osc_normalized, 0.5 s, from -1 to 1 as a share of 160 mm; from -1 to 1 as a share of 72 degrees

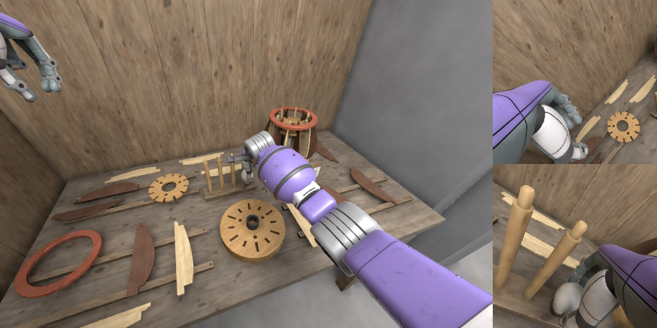R 670 -33 71, 0 -1 -100, 99 12 0, 42, tips 15 17 125, 24 74 125, 6 73 125, -10 40 67. L 498 342 450, 0 0 -100, -100 0 0, 30, tips 15 -25 125, 23 -69 126, 7 -70 125, -10 -40 66. Base. Camera 148 -4 557, 77 -4 -64, -5 -100 0

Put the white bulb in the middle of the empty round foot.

[0.000, 0.000, 0.038, 0.000, 0.000, 0.000, 0.46, -0.001, 0.013, -0.002, -0.001, -0.018, -0.002, 0.000, -0.028, 0.000, 0.000, 0.000, 0.000, 0.000, 0.000, 0.000, 0.000, 0.000, 0.000, 0.38, 0.000, 0.000, 0.000, 0.000, 0.000, 0.000, 0.000, 0.000, 0.000, 0.000, 0.000, 0.000, 0.000, 0.000, 0.000]
